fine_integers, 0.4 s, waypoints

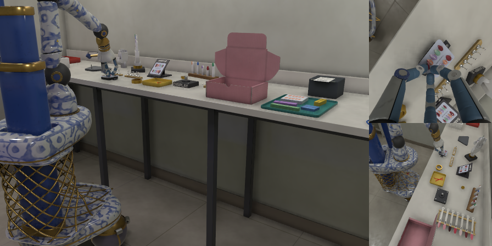R 448 -61 839, 43 8 -90, 89 -21 40, 8, tips 0 -15 148, 7 4 147, -12 7 147. Base. Camera -1297 -922 1153, 92 24 -30, 24 -97 -1
44825,-6091,83932,22161,18260,5740,790,0,-1454,14807,684,413,14678,-1160,653,14681,0,0,0

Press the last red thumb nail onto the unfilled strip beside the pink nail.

44914,-5956,83882,21511,19339,4844,796,0,-1382,14815,741,387,14676,-1177,650,14678,0,4,0
